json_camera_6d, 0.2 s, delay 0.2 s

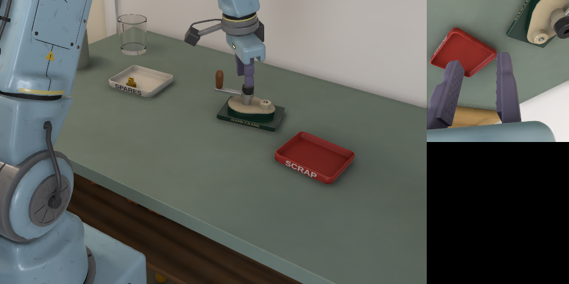R 57 -144 868, 8 78 63, -29 -58 76, 35. Base. Camera 527, 6 -83 -55
{"arm": {"position": [0.057, -0.144, 0.868], "rotation": [-0.953, 0.245, -0.178, -0.291, -0.581, 0.760], "gripper": 0.035}, "base": [0.000, 0.000, 0.000]}

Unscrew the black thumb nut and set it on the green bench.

{"arm": {"position": [0.062, -0.151, 0.891], "rotation": [-0.875, -0.279, 0.395, 0.482, -0.565, 0.669], "gripper": 0.035}, "base": [0.000, 0.000, 0.000]}
